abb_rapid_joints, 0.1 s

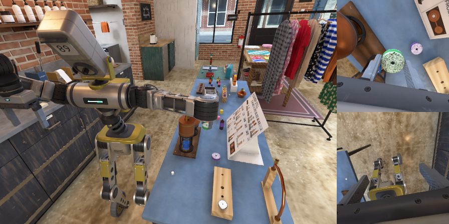R joints 133 41 -94 114 -50 99 -106, 315 -134 436, 0 0 -100, 0 -100 0, 110. L joints 102 58 91 119 91 77 -50, -98 522 184, -1 1 -100, 79 62 0, 49. Torso joints 452. Base. Camera 711 443 751, -84 -15 -51, -15 99 -4
T_ROB_R: MoveAbsJ [133.4,41.0,-94.5,113.6,-50.3,98.7,-105.6], vmax, fine, tool0;
T_ROB_R: g_MoveTo 110.0;
T_ROB_L: MoveAbsJ [101.8,58.5,90.6,118.9,90.5,76.8,-49.6], vmax, fine, tool0;
T_ROB_L: g_MoveTo 48.7;
Set_torso [451.9];
Set_base [0.0,0.0,0.0];

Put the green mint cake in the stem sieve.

T_ROB_L: MoveAbsJ [100.9,56.6,80.7,121.7,85.1,86.4,-41.7], vmax, fine, tool0;
T_ROB_L: g_MoveTo 44.8;
Set_base [-0.2,0.0,0.0];
